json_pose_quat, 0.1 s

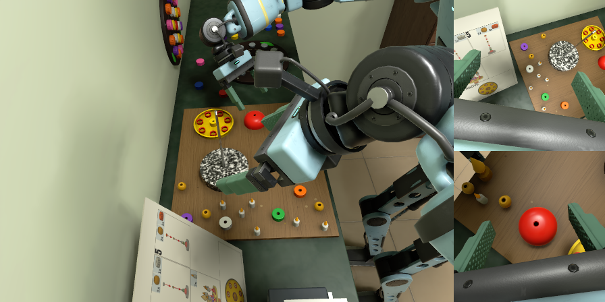R 496 -226 921, -49 45 -75, 68 73 0, 88. L 501 217 1211, 60 -34 -73, -49 -87 0, 110. Base. Camera 498 485 1535, 8 -64 -77, -100 -3 -8
{"right": {"position": [0.496, -0.226, 0.921], "rotation": [0.331, -0.344, -0.869, -0.129], "gripper": 0.088}, "left": {"position": [0.501, 0.217, 1.211], "rotation": [0.095, 0.899, -0.237, 0.357], "gripper": 0.110}, "base": [0.000, 0.000, 0.000]}

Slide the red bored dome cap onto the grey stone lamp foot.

{"right": {"position": [0.496, -0.225, 0.914], "rotation": [0.338, -0.355, -0.861, -0.138]}}
